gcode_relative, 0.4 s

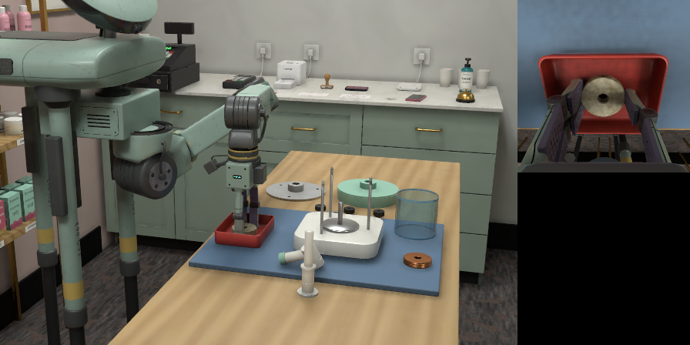R 478 -60 38, 0 1 -100, -2 -100 -1, 51. Base. Camera 879 -1408 564, -25 93 -28, 96 26 0

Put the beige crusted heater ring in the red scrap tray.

G91 G1 X-0.1 Y-0.1 Z-4.8 A-0.2 B0.0 C0.2 S40.5
